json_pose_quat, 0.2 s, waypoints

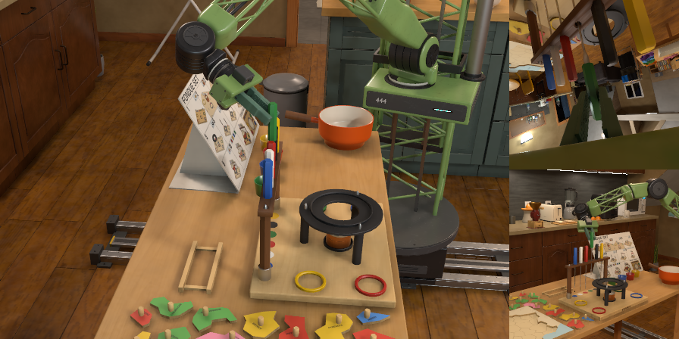R 1049 -109 317, 18 86 -49, -98 21 0, 17. Base. Camera 2196 350 885, -80 -35 -49, -40 92 0
{"arm": {"position": [1.049, -0.109, 0.317], "rotation": [0.393, -0.542, 0.670, 0.321], "gripper": 0.017}, "base": [0.000, 0.000, 0.000]}

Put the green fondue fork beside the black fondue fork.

{"arm": {"position": [1.049, -0.109, 0.275], "rotation": [0.392, -0.543, 0.670, 0.320], "gripper": 0.000}}
